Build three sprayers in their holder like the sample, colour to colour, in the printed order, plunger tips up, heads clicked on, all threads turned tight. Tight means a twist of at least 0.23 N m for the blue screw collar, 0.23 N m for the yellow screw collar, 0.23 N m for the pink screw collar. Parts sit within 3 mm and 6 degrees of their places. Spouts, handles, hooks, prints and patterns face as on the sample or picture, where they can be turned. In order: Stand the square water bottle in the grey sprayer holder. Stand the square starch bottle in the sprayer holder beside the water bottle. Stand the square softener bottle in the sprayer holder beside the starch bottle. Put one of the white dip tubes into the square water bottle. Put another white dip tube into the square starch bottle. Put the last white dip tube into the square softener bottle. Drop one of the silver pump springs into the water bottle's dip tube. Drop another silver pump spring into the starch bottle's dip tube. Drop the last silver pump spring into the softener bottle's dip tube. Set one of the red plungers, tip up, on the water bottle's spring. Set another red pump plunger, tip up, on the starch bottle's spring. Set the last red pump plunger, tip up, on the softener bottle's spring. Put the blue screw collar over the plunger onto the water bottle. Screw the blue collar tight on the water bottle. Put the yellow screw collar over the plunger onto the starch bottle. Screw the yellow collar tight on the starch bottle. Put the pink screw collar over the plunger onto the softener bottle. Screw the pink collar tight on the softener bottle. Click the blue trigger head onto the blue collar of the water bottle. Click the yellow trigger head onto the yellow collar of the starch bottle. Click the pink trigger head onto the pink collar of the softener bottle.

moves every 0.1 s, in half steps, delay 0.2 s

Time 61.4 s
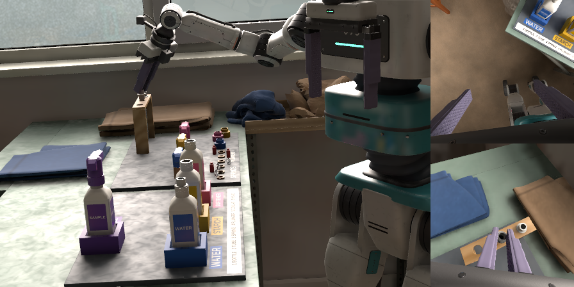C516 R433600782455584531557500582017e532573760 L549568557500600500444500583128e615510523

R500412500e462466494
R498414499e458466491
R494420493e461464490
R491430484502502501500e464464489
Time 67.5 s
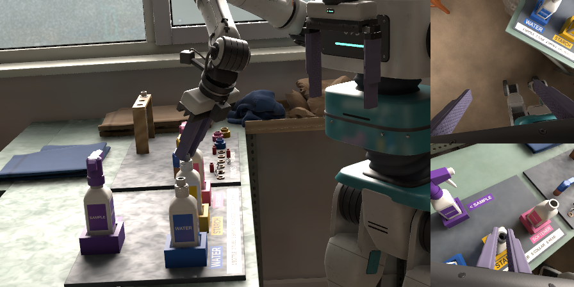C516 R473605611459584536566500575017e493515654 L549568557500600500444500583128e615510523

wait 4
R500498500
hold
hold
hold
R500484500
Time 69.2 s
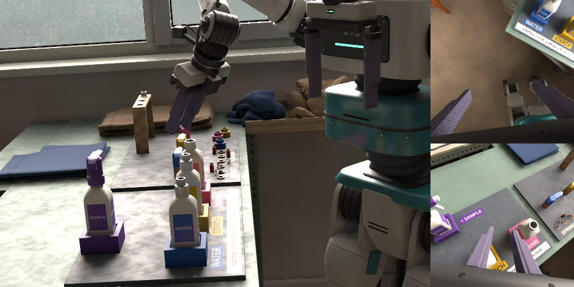C516 R469594629459584536566500575036e491507670 L549568557500600500444500583128e615510523

R469498603e486520608
R470498604503502499500e494528611
R471496602e499540614
R470496604502504501500
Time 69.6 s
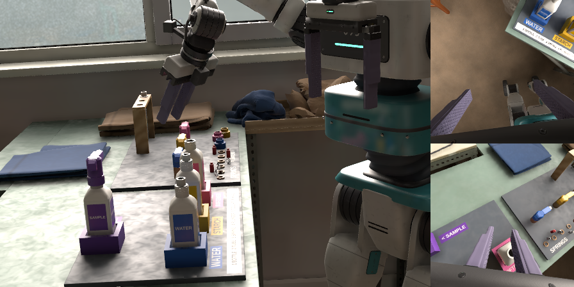C516 R462593652459584536566500575036e487509695 L549568557500600500444500583128e615510523

R469496603e516550612
R470498604e523566611
R471498602e530578605
R470496604e540584595
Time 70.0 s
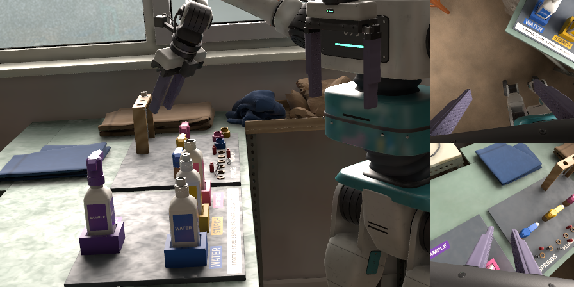C516 R456592675460584536567500574036e489519721 L549568557500600500444500583128e615510523

R470496604502502501500e547590587
R471498602
R470498604
R470496604502502501500
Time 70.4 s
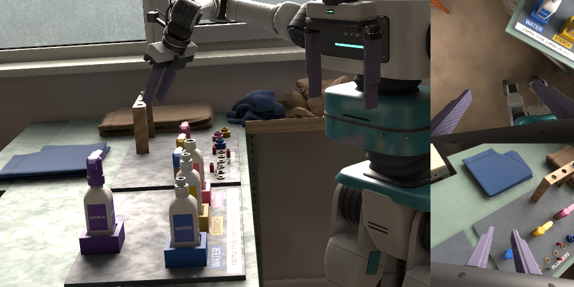C516 R451592695460584536568500574036e498538743 L549568557500600500444500583128e615510523

R472496605
R472496605e554550533
R474496607
R474494607501502503500
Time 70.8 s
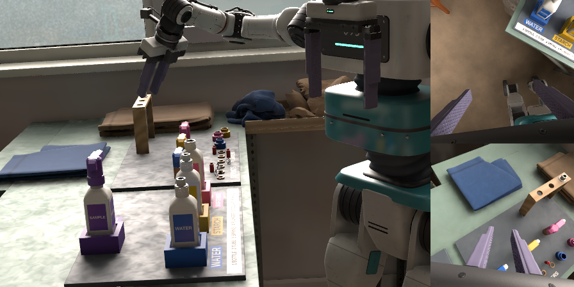C516 R444591721461584537568500573036e510555754 L549568557500600500444500583128e615510523

R474494606
R475496604502502501500
R477496604e525520507
R479496605e520522503
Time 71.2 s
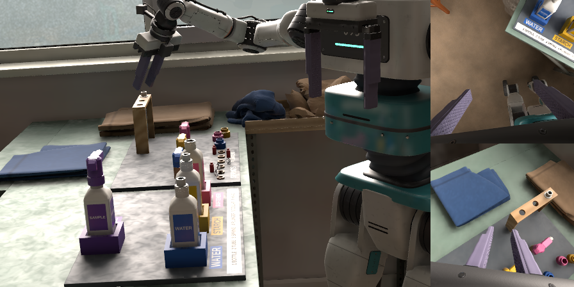C516 R439591744461584537569500572036e521563759 L549568557500600500444500583128e615510523

R481496606e516514504
R483496605501502503500e511504504
R485496605e506502502
R487500606e502500501
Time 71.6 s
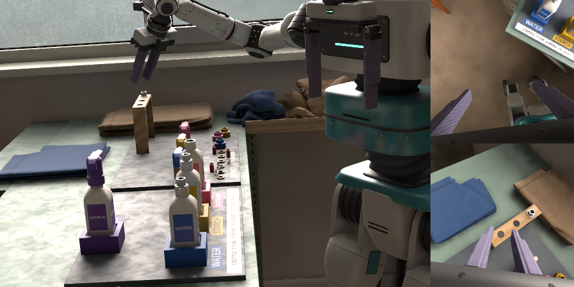C516 R435590768462584537570500572036e526567760 L549569557500600500444500583128e615510523

R490508603e502500501
R495522583e504504501
R496534558
R495538530502502501500
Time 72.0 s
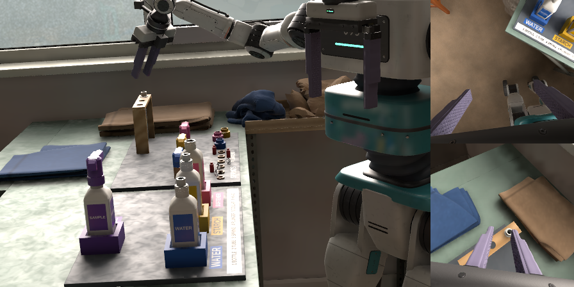C516 R434592791462584538570500571036e527567760 L549568557500600500444500583128e615510523

R497536509
R500522500
hold
hold
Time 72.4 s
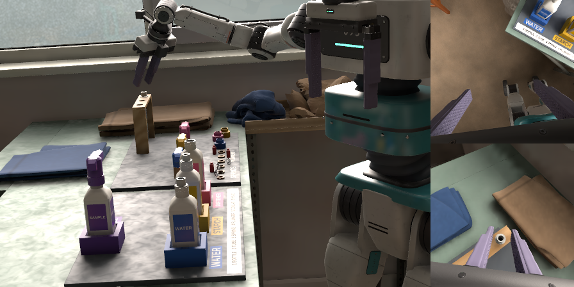C516 R433600797462584538571499571036e529568760 L549568557500600500444500583128e615510523

hold
R497514501
R497530501
R500532500
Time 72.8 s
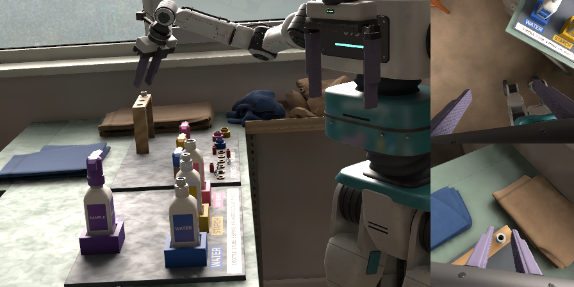C516 R433600796462584539570500571036e529569761 L549568557500600500444500583128e615510523

R500526500e507512498
R500514500e503512497
hold
hold
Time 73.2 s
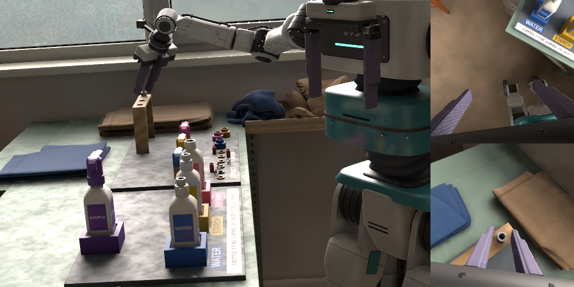C516 R433606797462584539571500571036e530570761 L549568557500600500444500583128e615510523

R500500500500500500477
hold
hold
hold
hold
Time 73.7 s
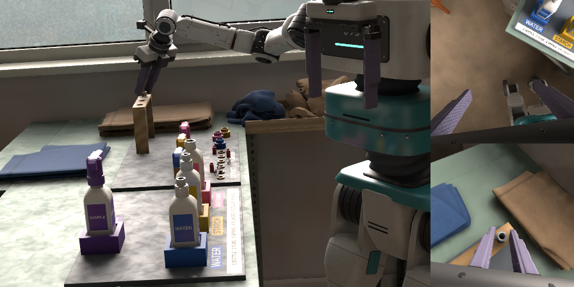C516 R433607797462584539571500571019e530571760 L549568557500600500444500583128e615510523

hold
R500500500500500500495
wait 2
R500486500
R500468500
R500444500
R500424500
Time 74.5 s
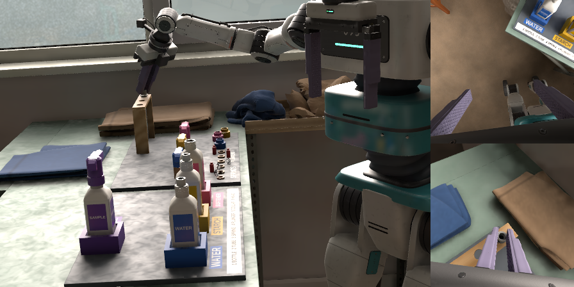C516 R433606797462584539571500571017e530570760 L549568557500600500444500583128e615510523

R500414500e472474496
R500412500e469476493
R500412500e467470492
R500412500500502500500e464468489
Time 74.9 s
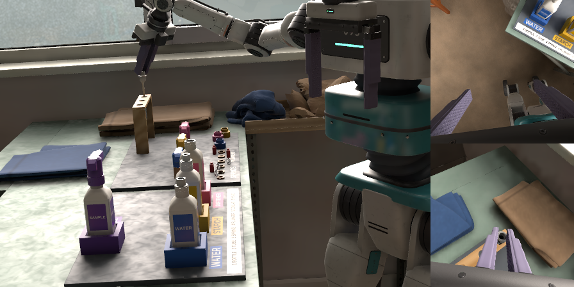C516 R433588797461584538570500571017e526566760 L549568557500600500444500583128e615510523

R496420494
R489430483502502501500
R473446458
R458464434
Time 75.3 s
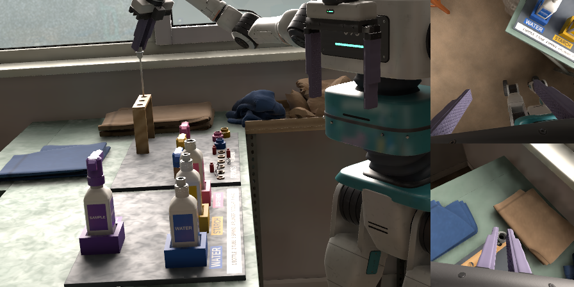C516 R432569796461584538571501571017e518559758 L549568557500600500444500583128e615510523

R454480415501502498500
R454490404500502500500
R460496400
R464496400498502499500
